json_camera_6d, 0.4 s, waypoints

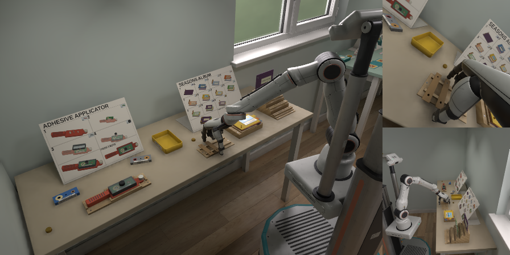R 112 93 1502, 3 83 56, -59 -44 68, 81, tips 21 -3 177, 21 136 178, 9 62 106, -14 57 94, -30 55 85. Base. Camera 924, -4 -84 -54
{"arm": {"position": [0.112, 0.093, 1.502], "rotation": [-0.809, 0.346, -0.475, -0.587, -0.442, 0.678], "gripper": 0.081, "thumb": [0.021, -0.003, 0.177], "index": [0.021, 0.136, 0.178], "middle": [0.009, 0.062, 0.106], "ring": [-0.014, 0.057, 0.094], "little": [-0.030, 0.055, 0.085]}, "base": [0.000, 0.000, 0.000]}

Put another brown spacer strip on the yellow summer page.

{"arm": {"position": [0.112, 0.093, 1.502], "rotation": [-0.809, 0.347, -0.475, -0.588, -0.443, 0.677], "gripper": 0.071, "thumb": [0.021, 0.005, 0.177], "index": [0.021, 0.129, 0.178], "middle": [0.009, 0.061, 0.105], "ring": [-0.014, 0.058, 0.094], "little": [-0.030, 0.056, 0.084]}, "base": [0.000, 0.000, 0.000]}
